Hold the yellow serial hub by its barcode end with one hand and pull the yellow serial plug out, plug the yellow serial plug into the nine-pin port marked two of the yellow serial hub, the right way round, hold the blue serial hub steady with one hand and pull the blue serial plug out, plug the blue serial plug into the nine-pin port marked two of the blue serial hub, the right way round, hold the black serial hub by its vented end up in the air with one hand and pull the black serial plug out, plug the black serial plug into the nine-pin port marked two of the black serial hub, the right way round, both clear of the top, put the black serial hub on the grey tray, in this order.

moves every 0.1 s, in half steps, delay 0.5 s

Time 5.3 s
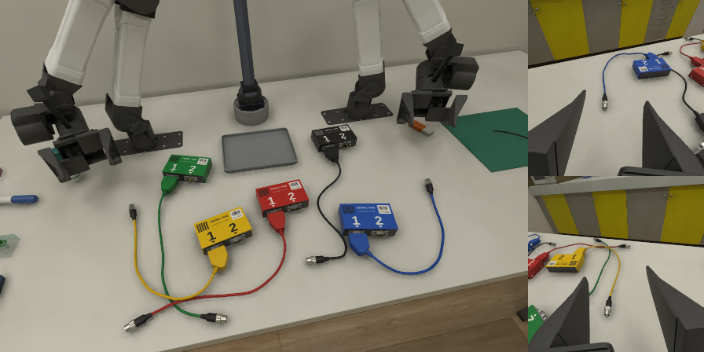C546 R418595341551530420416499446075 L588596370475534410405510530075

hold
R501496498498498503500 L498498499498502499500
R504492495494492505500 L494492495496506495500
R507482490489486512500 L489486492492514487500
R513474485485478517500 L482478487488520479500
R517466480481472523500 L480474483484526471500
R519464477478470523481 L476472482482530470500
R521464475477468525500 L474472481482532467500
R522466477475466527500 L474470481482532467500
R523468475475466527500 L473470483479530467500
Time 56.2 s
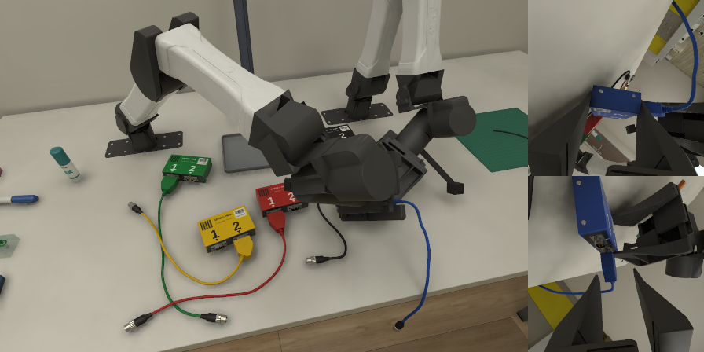C546 R547599329583551524511444582044 L558618336430542443498419442059

L502522501556498494500
L503522502556498494500
L503522502555500493500
L503522502555500493500
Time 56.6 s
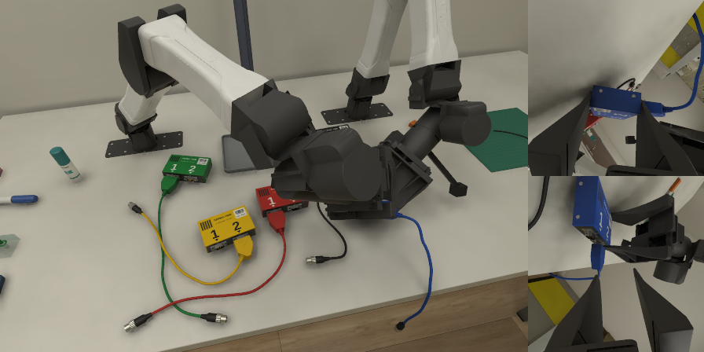C546 R542596327583551524511443582044 L558619334431555454499435424059

L503520502554500495500
L503518502551500495500
L502516501548500495500
L500512503540500497500
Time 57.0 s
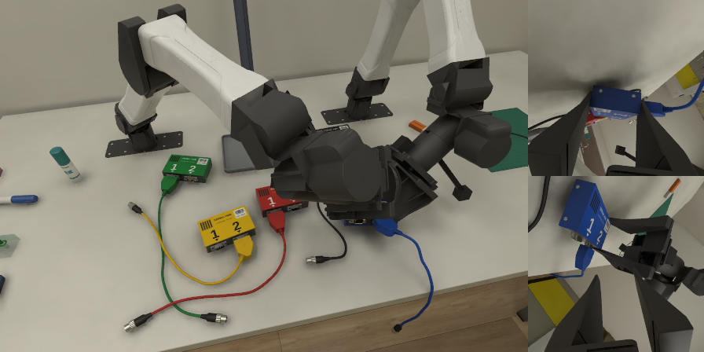C546 R542596327582551524512443582044 L558620332431566469498456410059

L500510503530500497510
hold
hold
hold
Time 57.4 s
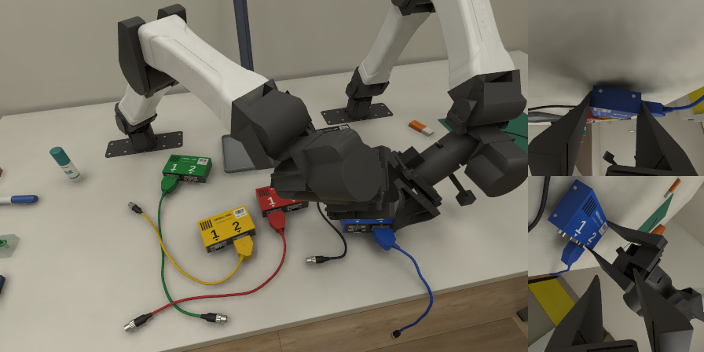C546 R542596327582551524512443582044 L558621331432573489498482402059

hold
hold
hold
hold
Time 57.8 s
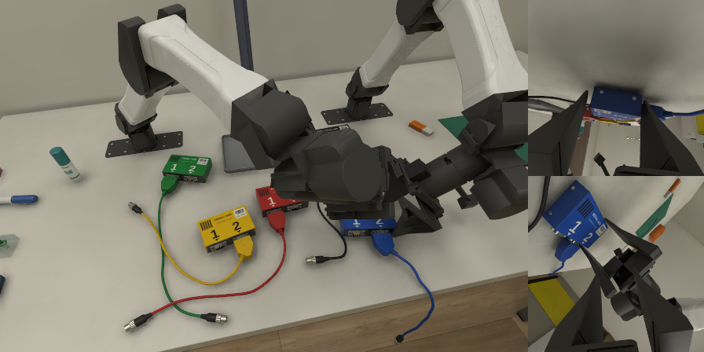C546 R542596327582551524511443582044 L558622331433574504498503400069

R497482515492498497500 L508490499501500498500
R494482532486496499500 L518476499498500499500
R480486557479492502500 L526460499498498499500
R472488586473486503500 L530444502500496500500
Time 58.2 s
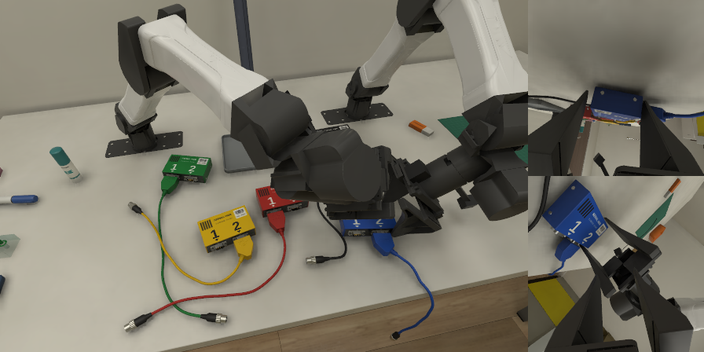C546 R542596327582551524512443582044 L558622331433574504498504400069

R465496608470484503500 L523430512506488502500
R460502619468482504531 L511422523509480504475
R457510620466482505500 L497422535515472506500
R458514615466482505500 L488424541518466506500
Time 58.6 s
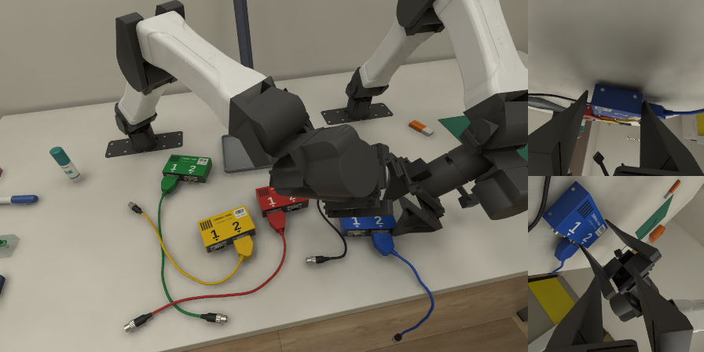C546 R542595329582552523511445583044 L559621331432574504498504400069

R455516616466484505500 L484432545521462505500
R454518617466484505500 L481438550525460506500
R454522617468484504500 L481444550525460506500
R459530614468484504500 L481446550525460506500
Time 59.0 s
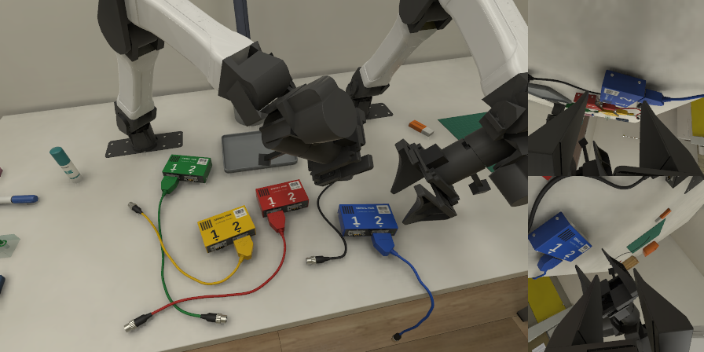C546 R537595342580556522506457590044 L562614333432573504502508400068

R467544602472486504500 L481448550522460507500
R477554589476488505500 L479448549522460507500
R490554567484492505500 L478450551524460508500
R504544545488494503500 L479452549524460508500
